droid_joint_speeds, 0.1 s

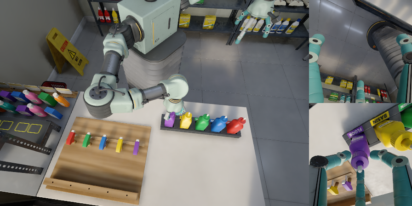R joints 101 54 -106 124 -118 97 -121, 408 -252 168, 0 0 -100, 94 -34 0, 43, tips 0 -30 146, 26 15 146, -25 14 146. L joints 127 38 -99 98 -104 125 -74, 452 200 415, 0 0 -100, 0 -100 0, 142, tips 0 82 147, 71 -41 147, -71 -41 147. Torso joints 455. Base. Camera 581 -548 879, -34 34 -88, 72 69 -1

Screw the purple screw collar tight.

[0.00, 0.00, 0.00, 0.00, 0.00, 0.00, 0.00, 0.74, 0.000, 0.043, -0.002, -0.041, -0.020, 0.001, 0.037, -0.018, -0.001, 0.00, 0.00, 0.00, 0.00, 0.00, 0.00, 0.00, 0.00, 0.000, 0.000, 0.000, 0.000, 0.000, 0.000, 0.000, 0.000, 0.000, 0.000, 0.000, 0.000, 0.00]
